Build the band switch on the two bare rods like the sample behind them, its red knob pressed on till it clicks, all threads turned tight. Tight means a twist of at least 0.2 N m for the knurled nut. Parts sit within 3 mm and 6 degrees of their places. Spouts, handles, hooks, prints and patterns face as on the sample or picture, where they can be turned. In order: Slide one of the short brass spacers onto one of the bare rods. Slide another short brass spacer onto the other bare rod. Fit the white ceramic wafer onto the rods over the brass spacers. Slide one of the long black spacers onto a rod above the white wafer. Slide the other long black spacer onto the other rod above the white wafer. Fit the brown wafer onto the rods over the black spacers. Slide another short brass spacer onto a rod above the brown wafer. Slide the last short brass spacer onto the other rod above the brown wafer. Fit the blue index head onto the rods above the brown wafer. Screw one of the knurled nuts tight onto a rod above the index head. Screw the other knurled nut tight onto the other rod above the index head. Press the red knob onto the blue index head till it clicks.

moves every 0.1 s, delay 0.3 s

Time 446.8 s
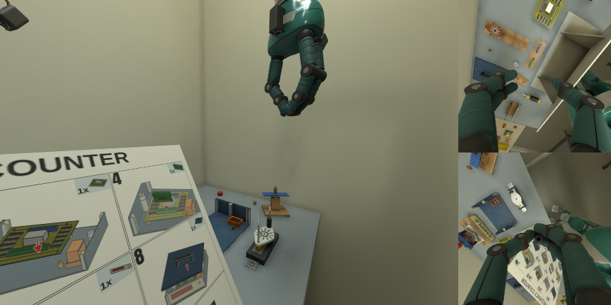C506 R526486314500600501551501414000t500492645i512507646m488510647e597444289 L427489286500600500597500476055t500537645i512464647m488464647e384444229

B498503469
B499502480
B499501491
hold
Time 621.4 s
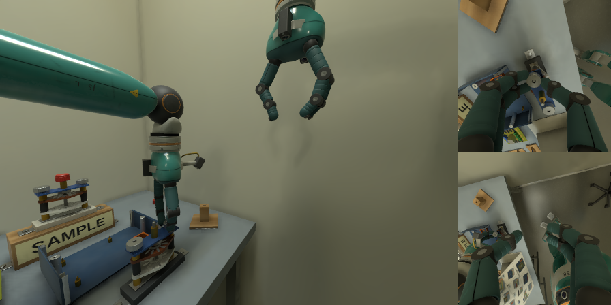C506 R527488316500600500577500436040t500471646i512528646m488528647e596447293 L470542326500600502553502415018t500519646i512482647m488485647e422476267

L500486500t500503500m500492500
L500484500i500498500m500495500
L500486500m500498500
R500500500 L500492500
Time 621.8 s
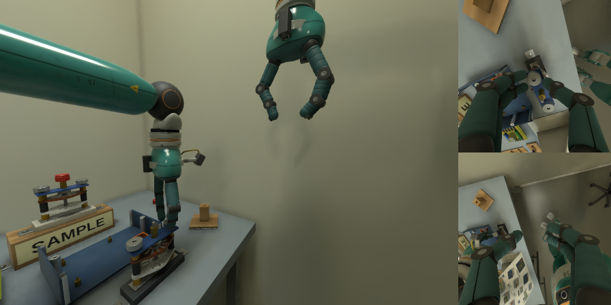C506 R527488316500600500577500436040t500471646i512528646m488528647e596447293 L470538326500600502553502415027t500523645i512479647m488479646e422474267

L500497500
hold
hold
L500492500
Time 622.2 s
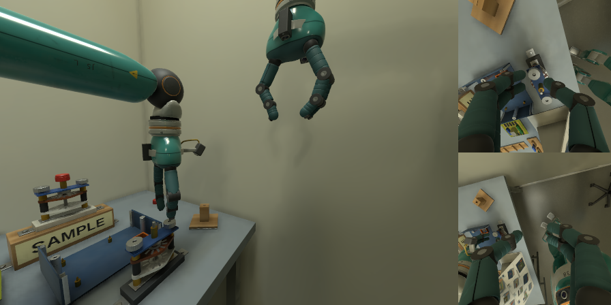C506 R527488316500600500577500436040t500471646i512528646m488528647e596447293 L470534326500600502553502415029t500523645i512478647m488477646e422472267

L500483500500499500500
L500472500500497500500
L500465500499495500500
L500460501500494500500
L500459501500493500500
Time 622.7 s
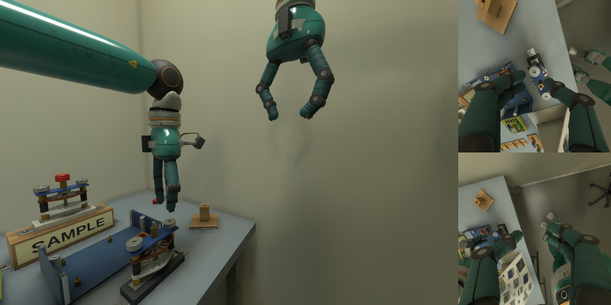C506 R527488316500600500577500436040t500471646i512528646m488528647e596447293 L470527326500600502555502416029t500523645i512478647m488477646e422468267

L500459500499491500500
L499459499499490500500
L496460495500489501500
L491461491500488500500
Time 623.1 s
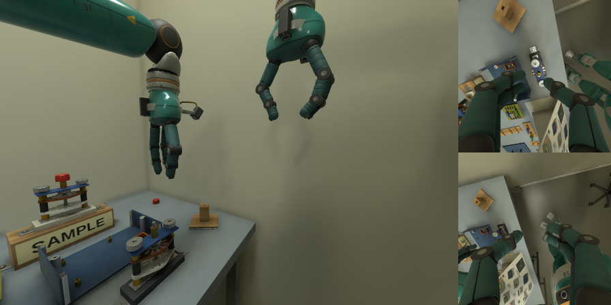C506 R527488316500600500577500436040t500471646i512528646m488528647e596447293 L470509326500600501564501423029t500523645i512478647m488477646e424459266

L483466484500486500500
L475473476500484500500
L468483470499484500500
L464491466499485499500
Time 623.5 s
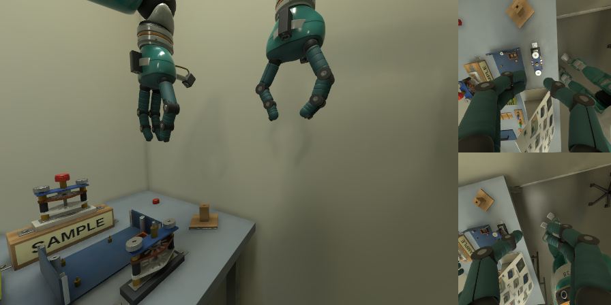C506 R527488316500600500577500436040t500471646i512528646m488528647e596447293 L466493322499600501577501436029t500523645i512478647m488477646e421450263

L463497464499486499500
L462499464499487500500
L463500464499489500500
L463500465499490500500e466497463
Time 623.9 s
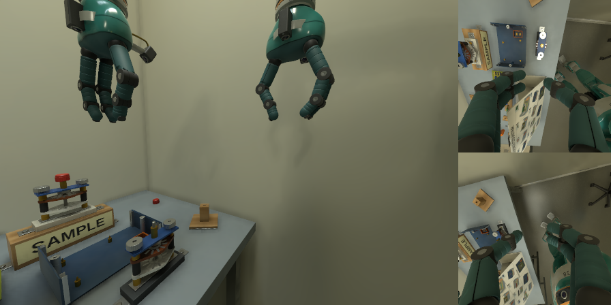C506 R527488316500600500577500436040t500471646i512528646m488528647e596447293 L450488307500600501589501455029t500523645i512478647m488477646e403447252

L465500467499491500500
L469500471499493500500
L478500478499496500500
L486500486500497500500
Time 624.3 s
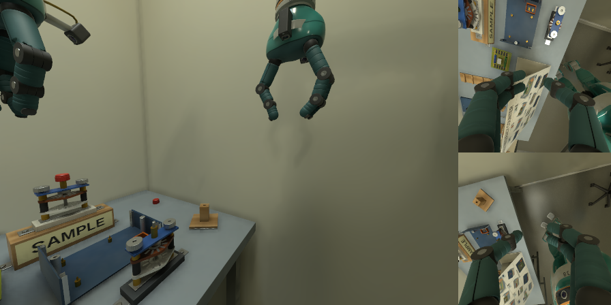C506 R527488316500600500577500436040t500471646i512528646m488528647e596447293 L434488292500600500595500470029t500523645i512478647m488477646e388447236

L493500494
hold
hold
hold
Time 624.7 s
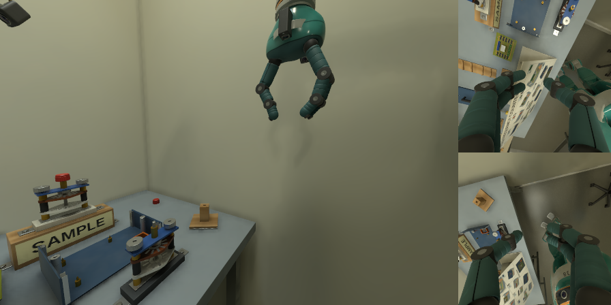C506 R527488316500600500577500436040t500471646i512528646m488528647e596447293 L427488286500600500597500475029t500523645i512478647m488477646e382447228

B499500505
B496501519
B491501536
B488501550
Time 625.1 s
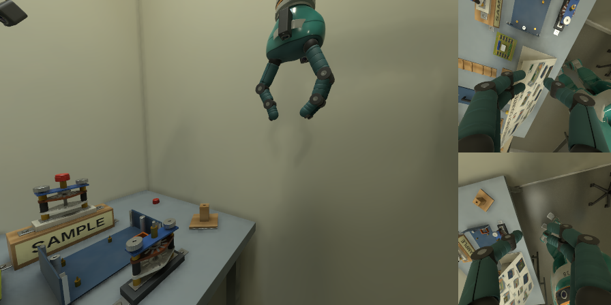C506 R527488316500600500577500436040t500471646i512528646m488528647e596447293 L427488286500600500597500475029t500523645i512478647m488477646e382447228

L500499497500500500500 B487502556
B487502554
B490501543
B494500525
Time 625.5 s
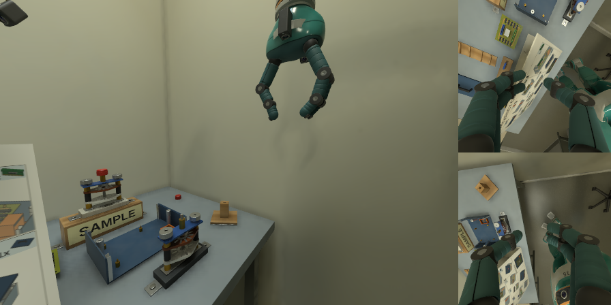C506 R527487316500600500577500436040t500471646i512528646m488528647e596447293 L427487286500600500597500475029t500523645i512478647m488477646e382447228

B499500511
B503499513
B508497526
B511496543
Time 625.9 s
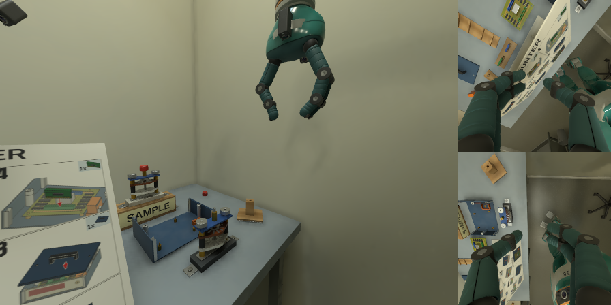C506 R527488316500600500577500436040t500471646i512528646m488528647e596447294 L427487285500600500597500475029t500523645i512478647m488477646e382447228

B514496556
B516495564
B517495569
B517495571
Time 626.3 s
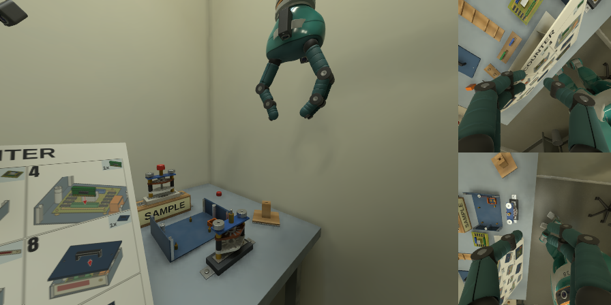C506 R527488316500600500577500436040t500471646i512528646m488528647e596447293 L427487285500600500597500475029t500523645i512478647m488477646e382447228

B516495567
B514495559
B512496549
B509497537
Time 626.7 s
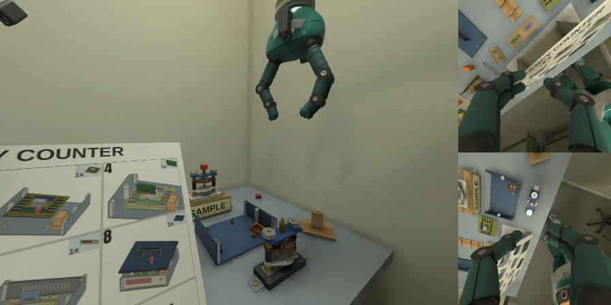C506 R527488316500600500577500436040t500471646i512528646m488528647e596447293 L427487285500600500597500475029t500523645i512478647m488477646e382447228

B505498521
B504499510
B510498515
B521497532
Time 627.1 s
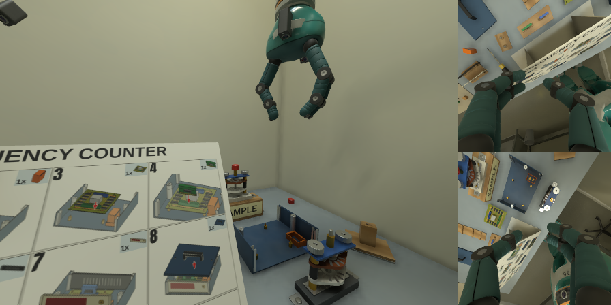C506 R527488316500600500577500436040t500471646i512528646m488528647e596447293 L427488286500600500597500475029t500523645i512478647m488477646e383447228

B533496548
B539495557
B539495557
B533496548
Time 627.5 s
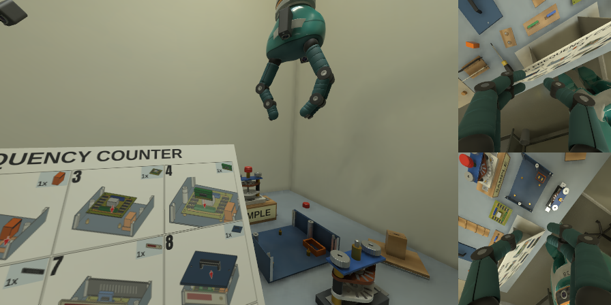C506 R527488316500600500577500436040t500471646i512528646m488528647e595447294 L427487285500600500597500475029t500523645i512478647m488477646e382447229

B522497532
L500499497 B509499514
hold
hold
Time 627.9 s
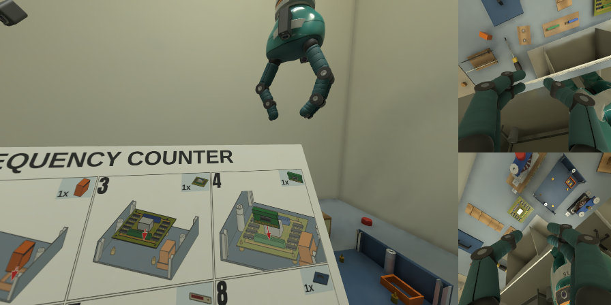C506 R527488316500600499577500436040t500471646i512528646m488528647e596447292 L427487286500600500597500475029t500523645i512478647m488477646e383447227

hold
hold
hold
hold
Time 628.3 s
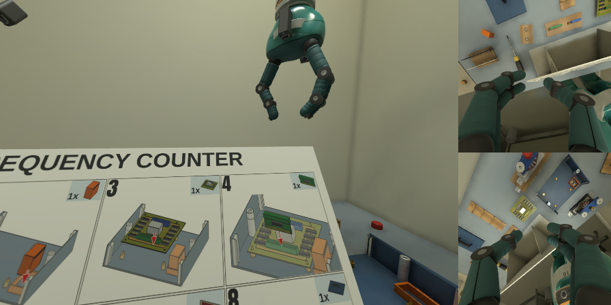C506 R527487316500600500577500436040t500471646i512528646m488528647e596447294 L427487286500600500597500475029t500523645i512478647m488477646e382447229

hold
R507498503500502500500
R516495508500505500500
R529491514500510500500
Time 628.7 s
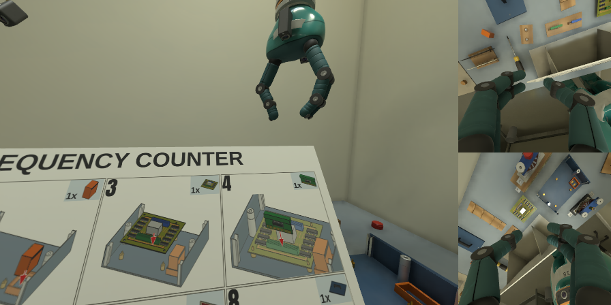C506 R527488316500600500577500436040t500471646i512528646m488528647e596447293 L427487286500600500597500475029t500523645i512478647m488477646e382447228

R539488518500514500500
R545489521500519500500
R548492522500524500500
R549499523500529500500
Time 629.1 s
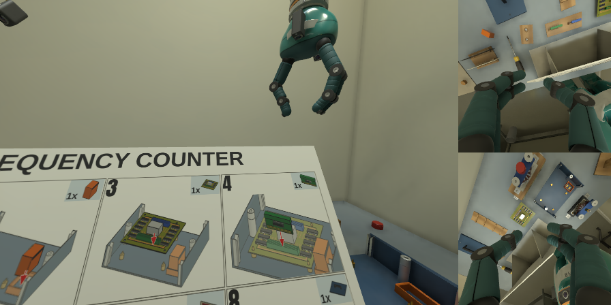C506 R539484322499600500567500426040t500471646i512528646m488528647e603447289 L427487286500600500597500475029t500523645i512478647m488477646e382447228

R549507523500533499500
R547518522500535499500
R544526520500537500500
R539535518500537500500
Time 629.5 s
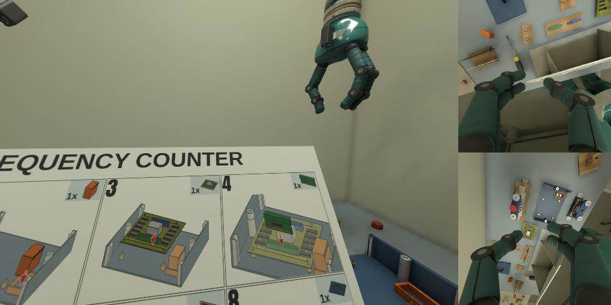C506 R560484331499600500530500405040t500471646i512528646m488528647e612448283 L427488286500600500597500475029t500523645i512478647m488477646e382447228

R533540516500535499500e512508491
R529544514500533499500e510507492
R527546513501531500500
R527547513500529500500
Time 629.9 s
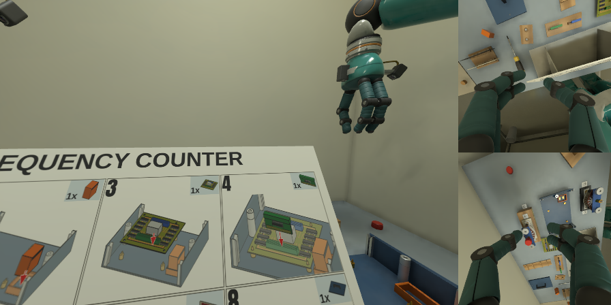C506 R577498339500600499476499403040t500471646i512528646m488528647e618452278 L427487286500600500597500475029t500523645i512478647m488477646e382447228

R527547513500528500500
R526547512500526500500
R526548512500524500500
R527547513501521500500
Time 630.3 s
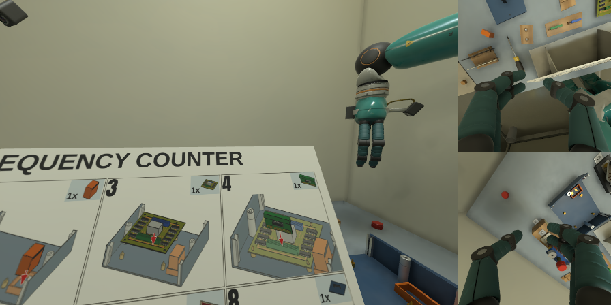C506 R589518345500600500436499423040t500471646i512528646m488528647e621457277 L427487286500600500597500475029t500523645i512478647m488477646e382447228

R527545513501518499500
R530537514500513499500
R531529516500508500500
R529527514
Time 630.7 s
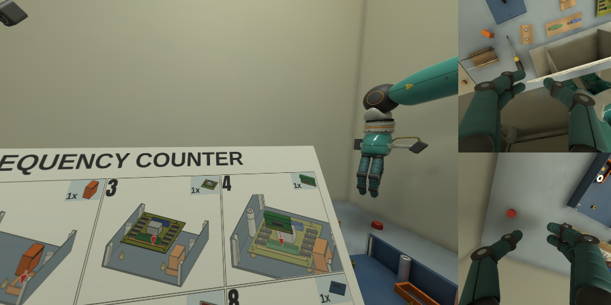C506 R601539350500600500415500448040t500471646i512528646m488528647e621465280 L427487286500600500597500475029t500523645i512478647m488477646e382447228

R523529511
R513526506
R504520502
R500510501
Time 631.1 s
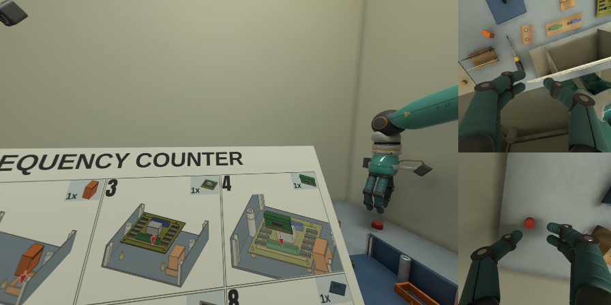C506 R613552356500600499411499454040t500471646i512528646m488528647e617473284 L427487286500600500597500475029t500523645i512478647m488477646e382447228

hold
hold
hold
hold
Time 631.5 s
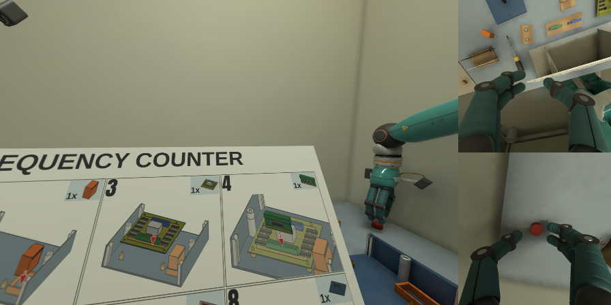C506 R615557356500600500411500454040t500471646i512528646m488528647e616476285 L427487286500600500597500475029t500523645i512478647m488477646e382447228

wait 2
R499501500
R499503501
R498505501
R498505501
R499505501
R500505500
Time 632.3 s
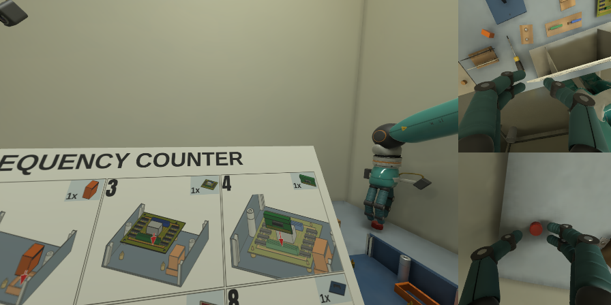C506 R614558357500600500411500454040t500471646i512528646m488528647e616477286 L427487286500600500597500475029t500523645i512478647m488477646e382447228

R500506500500501500500
R500506500
R500505500
R500505500
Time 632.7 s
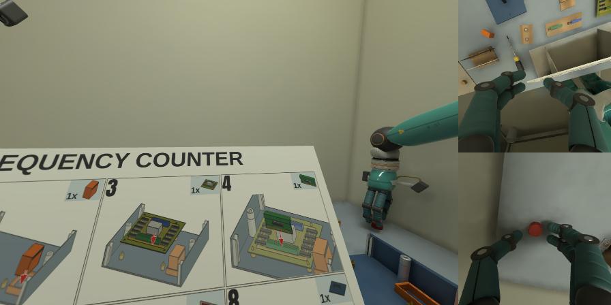C506 R614560357500600500411500454040t500471646i512528646m488528647e615478286 L427487286500600500597500475029t500523645i512478647m488477646e382447228

R500506500
R500506500
R500505500
R500505500
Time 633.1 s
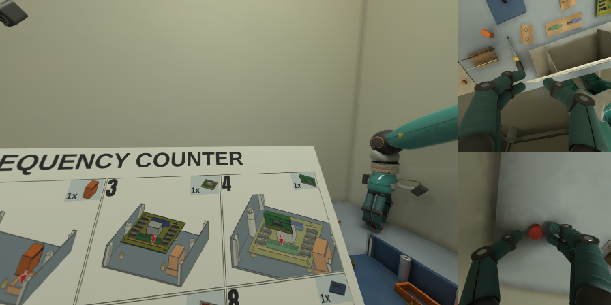C506 R614562357500600500411500455040t500471646i512528646m488528647e614479287 L427487286500600500597500475029t500523645i512478647m488477646e382447228

R500500500
hold
hold
hold
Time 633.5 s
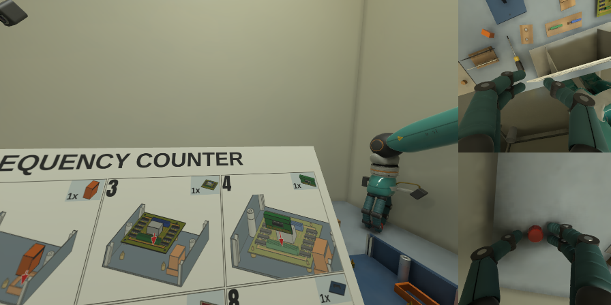C506 R614564357500600500411500455040t500471646i512528646m488528647e614480287 L427488286500600500597500475029t500523645i512478647m488477646e383447228

Rm500499500
hold
Rt500505500i500495500m500495500
Rm500495500
Rt500506500m500495500
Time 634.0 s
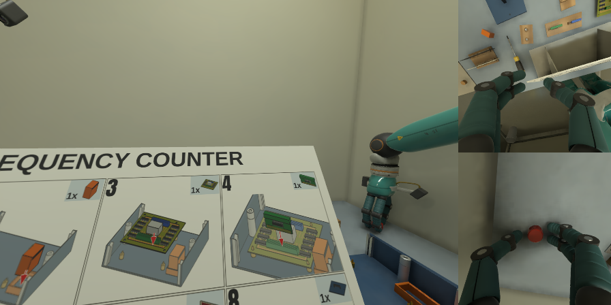C506 R614564357500600500411500455039t500471646i512528646m488527647e614480287 L427487286500600500597500475029t500523645i512478647m488477646e382447228

Rt500506500i500496500m500495500
Rt500505500i500496500m500495500
Rt500505500i500496500m500495500
Rt500505500i500496500m500495500
Rt500505500i500496500m500495500
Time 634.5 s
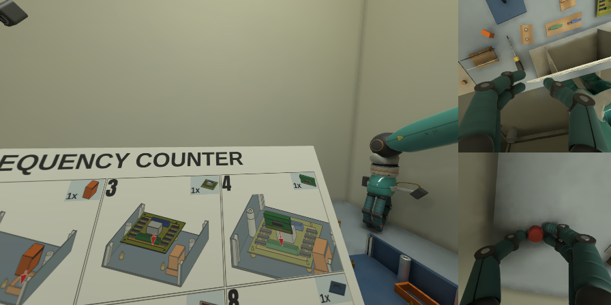C506 R614564357500600500411500455027t500478646i512522646m488521647e614480287 L427487286500600500597500475029t500523645i512478647m488477646e382447228

Rt500501500i500496501m500499500
Rt500500499i500495500
Rt500507498i500497499m500495498
Rt500513495i500494497m500490496
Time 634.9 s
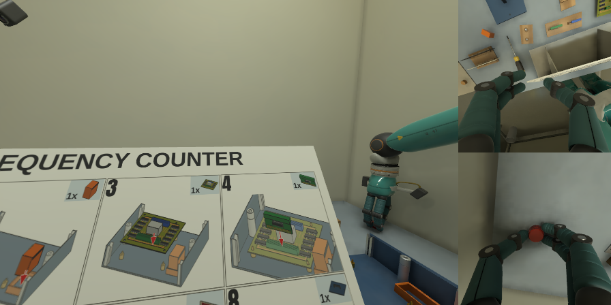C506 R614563357500600500411500455020t500482646i512519647m488518647e614480287 L427487286500600500597500475029t500523645i512478647m488477646e382447228

Rt500514495
Ri500493497m500490497
Ri500492497
hold
